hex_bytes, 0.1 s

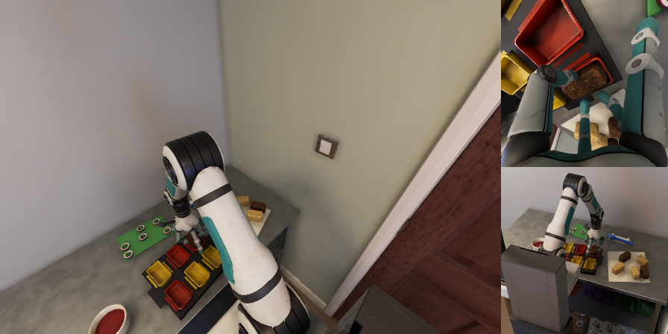R -256 800 511, 9 99 -7, 61 0 79, 48, tips 0 -33 147, 102 -33 139, 18 26 147, -18 26 147, -93 -30 143. Base. Camera 866, 0 62 78, 100 0 0

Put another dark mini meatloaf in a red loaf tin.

7DD84775D7FF80381CA108008008008267F37E68008008008008008007DA7F37E6800800800
